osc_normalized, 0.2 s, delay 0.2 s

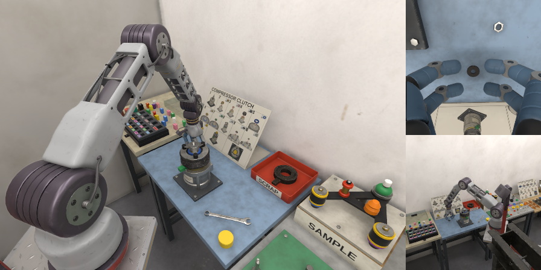R 844 -177 42, 0 1 -100, 75 66 1, 28, tips 18 -22 131, 18 22 131, -18 22 131, -18 -22 131. Base. Camera -16 -313 709, 82 9 -56, 7 -100 -6

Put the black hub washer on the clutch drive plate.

[0.002, 0.001, -0.097, 0.000, 0.000, 0.000, 0.55, 0.000, 0.000, 0.000, 0.000, 0.000, 0.000, 0.000, 0.000, 0.000, 0.000, 0.000, 0.000, 0.000, 0.000, 0.000]
